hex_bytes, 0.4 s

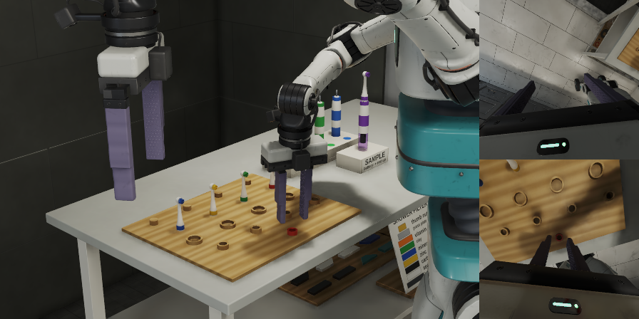R 95 714 1527, -2 100 7, 94 0 33, 40. L -135 377 954, 0 100 0, 17 0 99, 128. Base. Camera 769, -1 36 93, 100 2 0

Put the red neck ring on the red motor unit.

7FE80282E800800800AFE800800800800800800000800800800
